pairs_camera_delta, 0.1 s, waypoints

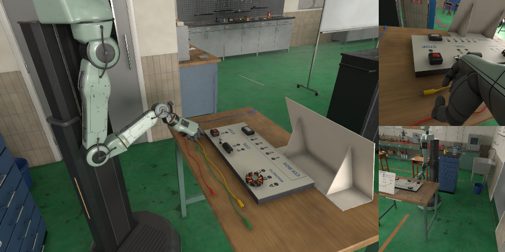R 19 61 1273, 16 61 78, 96 10 -28, 14, tips 22 33 129, 23 80 131, 8 52 90, -14 48 79. Base. Camera 700, -5 -88 -48

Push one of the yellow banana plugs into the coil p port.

position x=+22 y=+8 z=+34 rotation rx=-0.2 ry=-2.2 rz=-1.2 grip=-3 thumb thumb_x=+0 thumb_y=+1 thumb_z=-1 index index_x=+0 index_y=-2 index_z=-1 middle middle_x=+0 middle_y=+0 middle_z=+0 ring ring_x=+0 ring_y=+0 ring_z=+0 | base forward=+0 left=+0 turn_left=+0.0
